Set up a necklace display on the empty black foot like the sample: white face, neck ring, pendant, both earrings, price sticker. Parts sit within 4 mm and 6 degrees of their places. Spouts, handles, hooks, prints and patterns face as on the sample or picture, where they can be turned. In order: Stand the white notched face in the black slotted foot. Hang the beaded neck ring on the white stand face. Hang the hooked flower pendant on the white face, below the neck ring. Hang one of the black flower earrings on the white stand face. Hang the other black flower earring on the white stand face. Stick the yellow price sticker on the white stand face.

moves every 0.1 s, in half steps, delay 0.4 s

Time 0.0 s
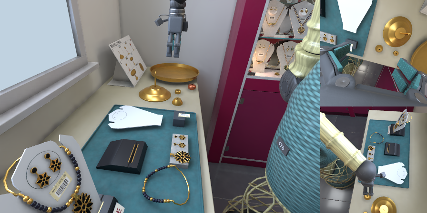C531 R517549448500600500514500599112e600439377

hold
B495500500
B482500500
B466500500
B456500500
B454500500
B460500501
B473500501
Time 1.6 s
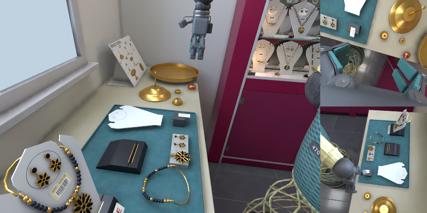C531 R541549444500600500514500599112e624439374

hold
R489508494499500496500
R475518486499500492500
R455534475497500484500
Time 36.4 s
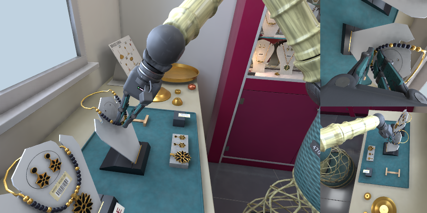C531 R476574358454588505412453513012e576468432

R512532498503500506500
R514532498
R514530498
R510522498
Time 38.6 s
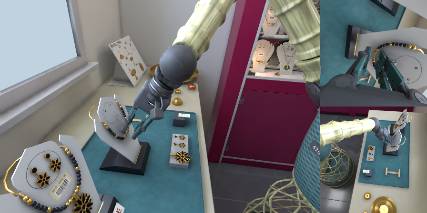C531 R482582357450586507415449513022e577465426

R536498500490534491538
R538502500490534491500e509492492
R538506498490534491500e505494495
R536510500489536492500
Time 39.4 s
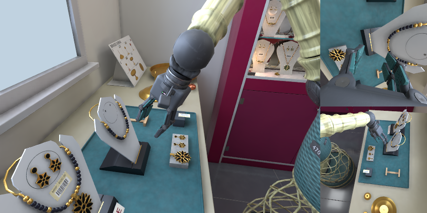C531 R497577357464592514425462555061e584459424

R533520501488534490500e496504503
R533522501488536490500e498502500
R532522499490536491500e498502498
R530524499490534491500
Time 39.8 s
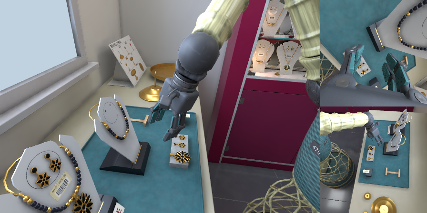C531 R505581357473595515441472576060e586457422

R528526499489534492500
R526528500489534492500
R526528500490534491500
R522530500490534491500
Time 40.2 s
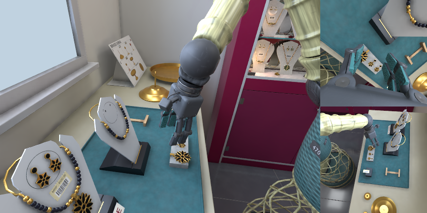C531 R512586357483598513462482591060e586458422

R520532499490534491500e485510507
R516532499490534491500
R510532500491530493500
R506524499493522495500
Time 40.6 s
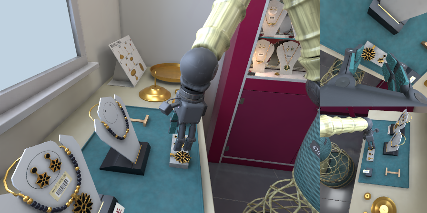C531 R517592357491599508486491599060e585458421

R504514497495514497500
R500506500
hold
R500500500500500500500
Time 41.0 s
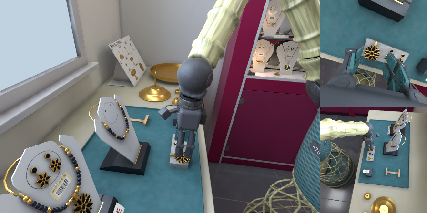C531 R521599357498600502510498600060e582460422

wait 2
R500506498
R502514498
R501524496
R499530496498500498500
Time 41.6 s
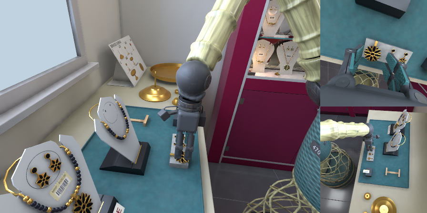C531 R521600357499600501514500599060e581461422

R500528498
R500518500
R502508498
hold
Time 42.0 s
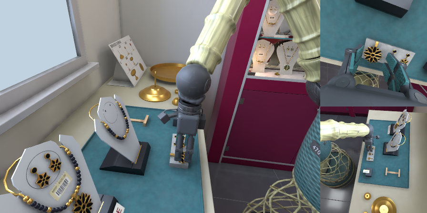C531 R521603356499600501514499599060e579462420

hold
R500500500500502500460
R500498500500502500460e499502506
R500498500500500500460
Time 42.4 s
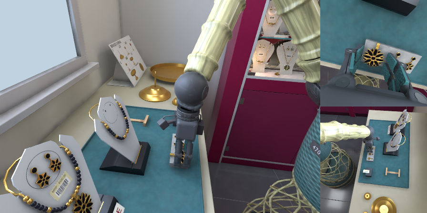C531 R521607356500600500514500599060e576464419

R500502500500498500490
R500500500500500500490
R502500500500500500490
hold
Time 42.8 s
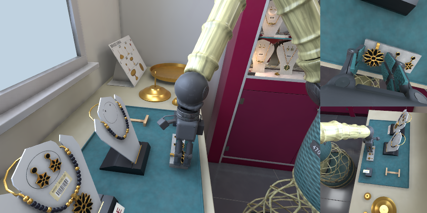C531 R521607356500600500515500599054e576464419

hold
hold
hold
Re496508513
Re487520534
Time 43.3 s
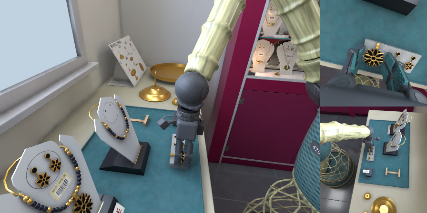C531 R521607356500600500514500599054e576464420

Re482532552
Re479538558
Re479542558
R500500498e479544556
Re479548556
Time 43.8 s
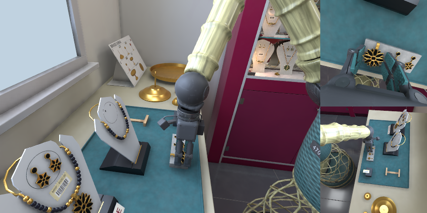C531 R521607356500600500514500599054e575466423

Re477552556
Re479554556
Re480556554
R500496500e485546543
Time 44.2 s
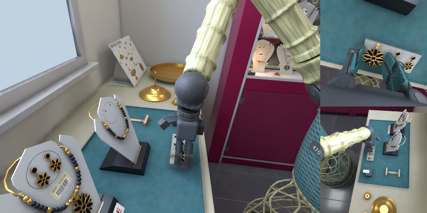C531 R521607356500600500514500599054e571475436

R500490500500500502500e498518523
R498482498501500508500e511490504
R495472497503500518500e523466492
R490464500504500526500e532452485
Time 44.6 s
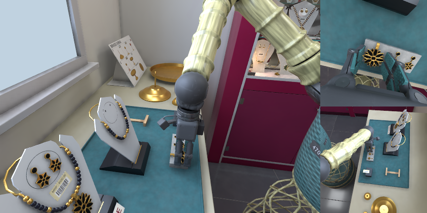C531 R521607356500600500514500599054e566486447

R482464501505500534500e537444476
R475468498504500538500
R469474497504500538500
R467478497506500538500e523454458
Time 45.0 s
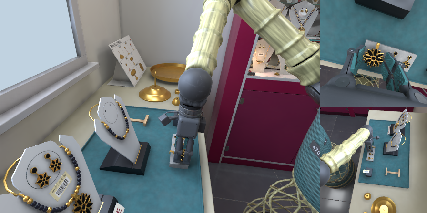C531 R520604356493600501514500599054e568486450

R461482498506500538500
R459484499506500538500
R460488501506500539500e501482459
R460492501504500540500
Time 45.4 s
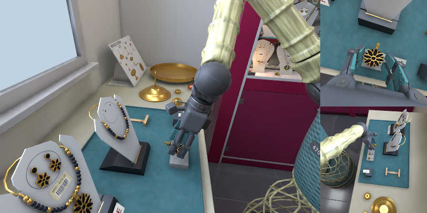C531 R515597356468595504514501599054e575474443

R458496501504500538500
R458498501506500538500
R459500499506500539500
R458502501506500538500
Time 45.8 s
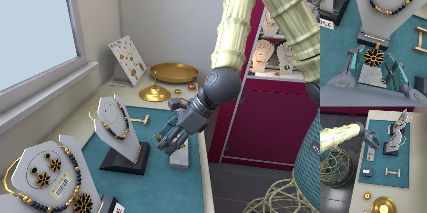C531 R506593355443582508514500599054e577468434

R454506503504500534500
R456510503503500528500
R464512502503500518500
R476508502
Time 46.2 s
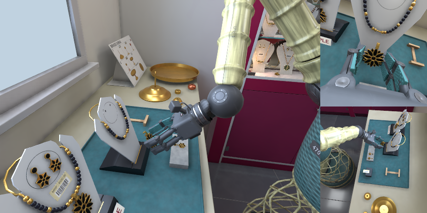C531 R497592355422562510513501599054e572470427

hold
R498500500500500502500
R500500500
hold
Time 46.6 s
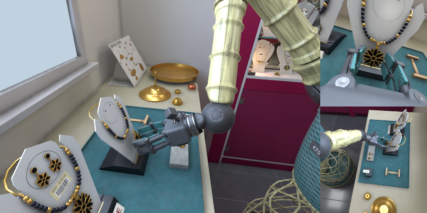C531 R488594356412545511513501599054e564476423

R498500500
R496500501
R490504502500502498500
R484506503
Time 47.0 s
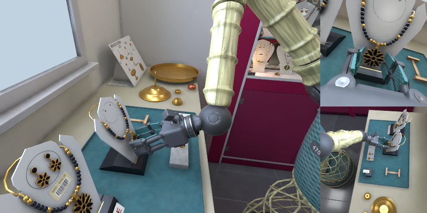C531 R487595356411544511513501599054e563478423

R482506503
R488506502
R494506501
hold
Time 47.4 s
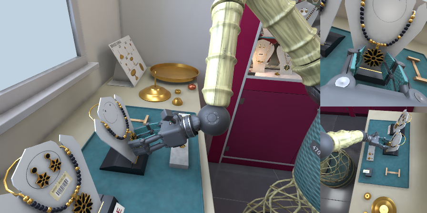C531 R486595356411544512513501599054e563478423

R500502498
hold
hold
R500500500500500500510
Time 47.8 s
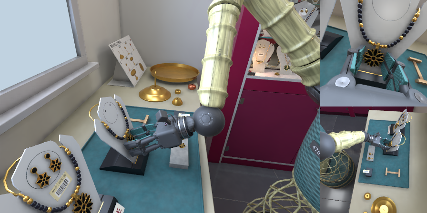C531 R483597357411545512514501599054e562479423

hold
hold
hold
hold
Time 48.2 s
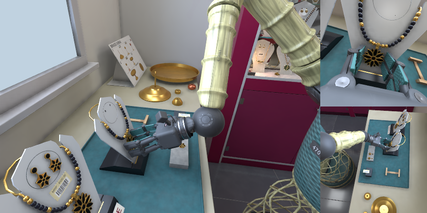C531 R483597357411545512514501599054e561480423

hold
R510494498
R520490499500500498500
R532484497499500492500
R538482498497500484460
R541482501496500476460
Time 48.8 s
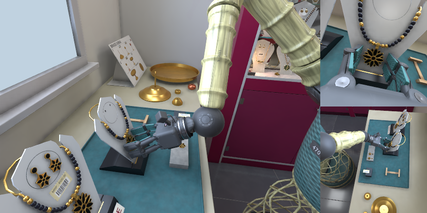C531 R483597357411545512514501599064e561480423

R540484508495500468460
R539486514496500462478
R537488516496500460500
R535492519494500461500
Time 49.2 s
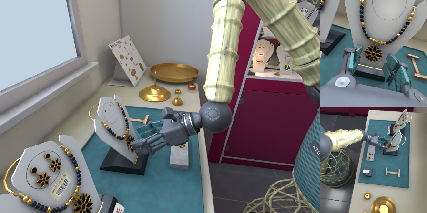C531 R489594356414550511514501599061e566475425

R534496523494500461500
R533500527496500460500e526498546
R533504527496500460500e513514557
R529508528494500461500e502528562
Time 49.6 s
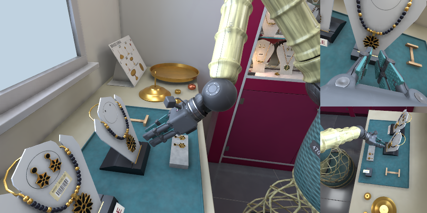C531 R498591359430570510514500599019e577467431

R527514528494500461500e492540564
R525524526496500460500e481550558
R520530523496500460500e472556549
R515534516496500462500e466558540
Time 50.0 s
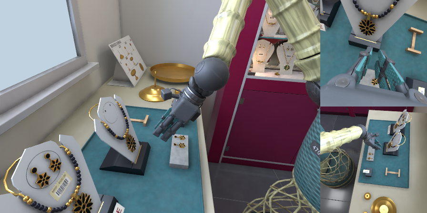C531 R505591364452588506514500599019e583467441

R510534511495500466500
R507528505496500474500
R502516502499500482500
R502508500
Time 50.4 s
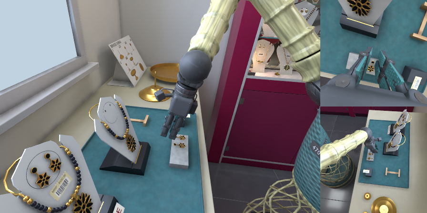C531 R510595370479598502514501599019e579476453

R500502500500500498500
hold
hold
R500506498
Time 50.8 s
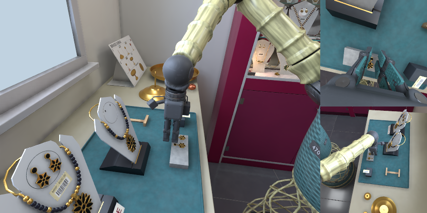C531 R512601372499600500515500599019e573485457

R500512498
R500520498
R500526498
R502524498e487510496
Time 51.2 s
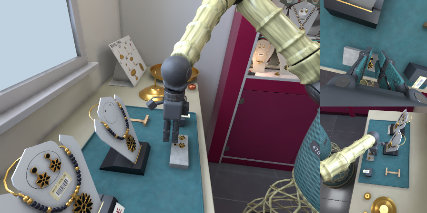C531 R512601372500600499515501599019e573486458

R502516498502500500500e489508496
R500506500
hold
hold
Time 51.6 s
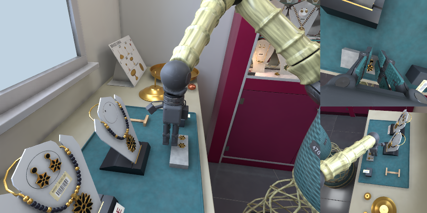C531 R512606371500600500514500599019e571487456

R500502500500500502491
R500502500500500502491
R500502500500500500485
hold
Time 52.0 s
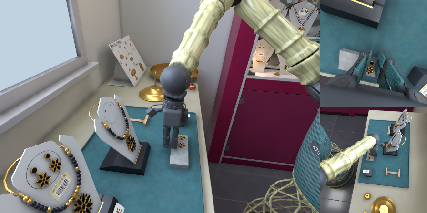C531 R512607371500600500514500599019e570488456

hold
hold
hold
hold
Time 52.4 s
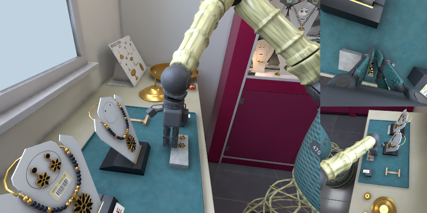C531 R512608371500600500514500599010e570488456

R500492500
R500484498
R498468498501500504500
R495456497502500510500e524474500
R489446492503500520500e534460495
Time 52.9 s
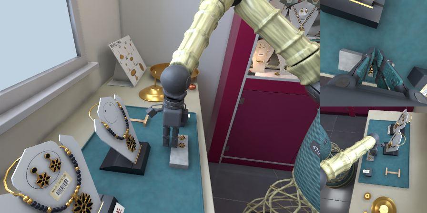C531 R512608371500600500514500599009e570488456

R482442489505500530500e538448482
R475440484505500534500
R470442481504500536500
R466446479504500538500e536444458
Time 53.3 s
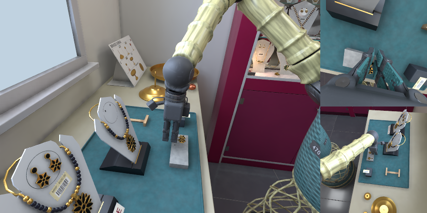C531 R511600371495600501514500599009e573484456

R464448480506500538500e533450454
R462448478506500538500e530452446
R460448476506500538500e525456445
R458450477506498538500
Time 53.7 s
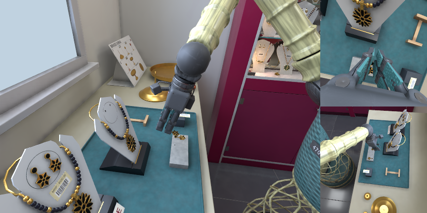C531 R505587367469595504515500599009e581472450

R456454479504498538500
R454456479504500538500
R454456477504500538500e497486456
R450458478506500538500e486498464
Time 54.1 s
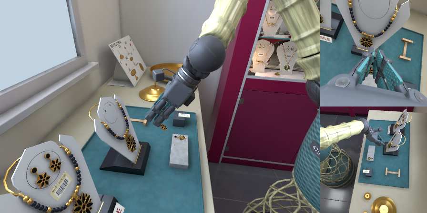C531 R497576363445583508514500599009e588462439

R446462480506500538500
R441472483505500534500
R439478486503500528500
R448490490501500516500
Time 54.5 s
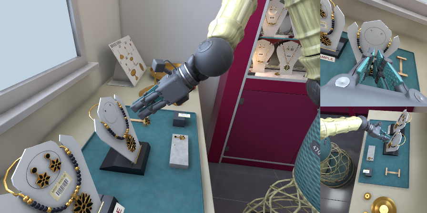C531 R486566358424564510514500599009e590457428

R463498496501500508500
R482500499
hold
hold
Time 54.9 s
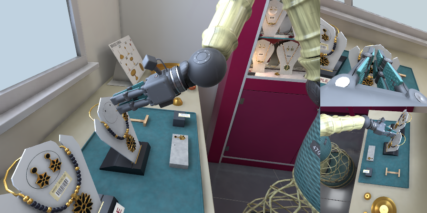C531 R474560354412546512513500599009e584458422

hold
R498500500
R494502501
R490504504
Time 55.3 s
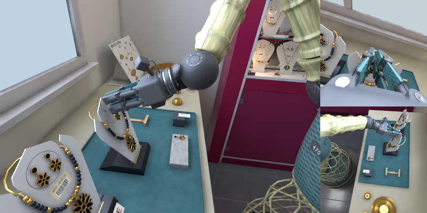C531 R470560354411544512513500599009e581460420

R488506504500500502500
R486508502
R486508502
R490506502
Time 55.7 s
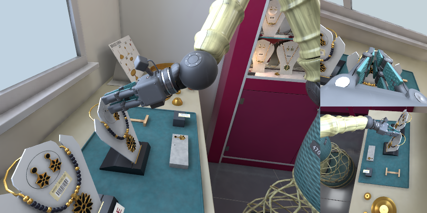C531 R470560354411544512513500599009e581461420

R494504501
hold
R498500498
hold
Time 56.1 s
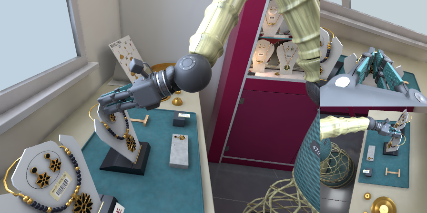C531 R467562355411543512514500599009e579462420

hold
R502500500500500500510
R502500500500500500509
hold
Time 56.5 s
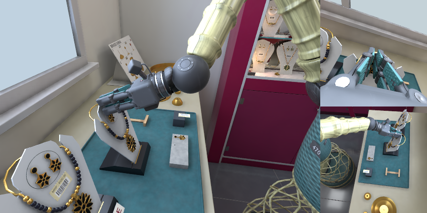C531 R466562355411543512513500599009e578463420

hold
hold
hold
R508494499
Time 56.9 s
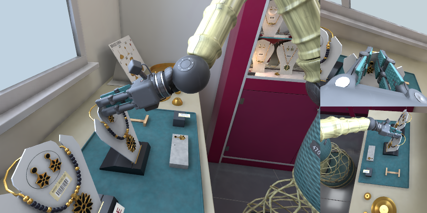C531 R466562355411543512513500599018e578463420

R520490499500500498500
R540488499499500492500
R555492503497500484500
R565504514496502476500
R567518526495502466500
R564530534496500462500
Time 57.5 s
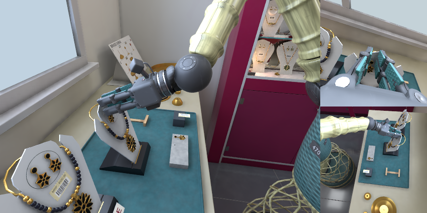C531 R468561355411544512514500599018e580462421

R561540537496500460500
R557544537494500461500
R555548540493500459500e503522566
R553552542495500458500e494532572
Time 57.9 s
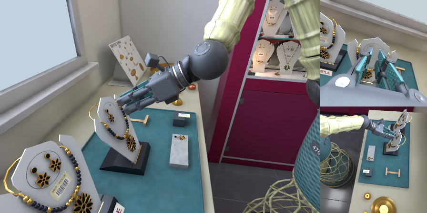C531 R481562358420558511514501599018e589456426

R551556540496500460500e487540569
R549558537494500461500e481546568
R547558537493500459500e476552567
R543560538495500458500e472558561
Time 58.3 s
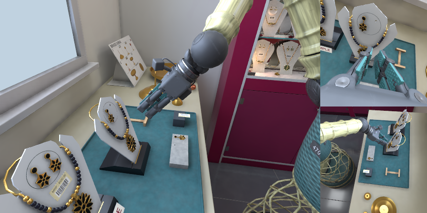C531 R494571366439579508514501599018e593458437

R540564536496500460500e466562554
R533566529496500462500e463562545
R526564522496500464500e459558533
R519550515495502472500e467548522
